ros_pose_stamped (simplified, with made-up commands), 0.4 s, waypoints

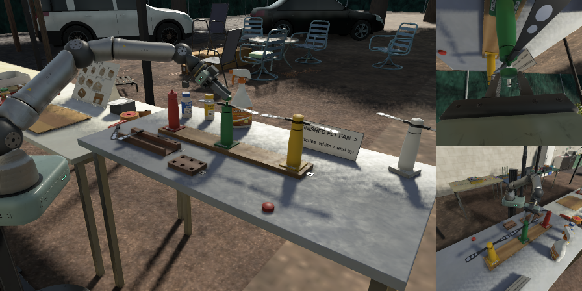R 722 307 224, 74 -20 -64, 26 97 0, 34. Base. Camera 684 -920 566, 1 91 -41, 100 -1 0
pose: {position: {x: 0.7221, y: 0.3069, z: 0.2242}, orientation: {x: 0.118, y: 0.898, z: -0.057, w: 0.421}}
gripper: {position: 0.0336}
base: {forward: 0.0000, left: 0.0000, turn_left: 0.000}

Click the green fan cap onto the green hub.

pose: {position: {x: 0.7221, y: 0.3069, z: 0.2182}, orientation: {x: 0.123, y: 0.898, z: -0.054, w: 0.420}}
gripper: {position: 0.0276}
